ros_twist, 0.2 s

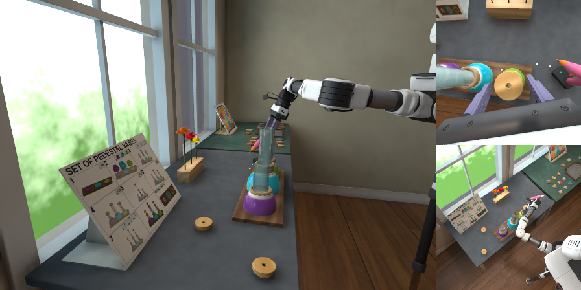R 802 -51 1015, 37 20 -90, 49 -87 0, 75. Base. Camera 506 1096 1255, 42 -87 -26, -90 -44 0

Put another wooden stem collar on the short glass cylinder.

twist: {linear: {x: -0.003, y: -0.001, z: 0.017}, angular: {x: 0.00, y: 0.00, z: 0.00}}
gripper: {position: 0.075}
cmd_vel: {linear: {x: 0.000, y: 0.000}, angular: {z: 0.00}}
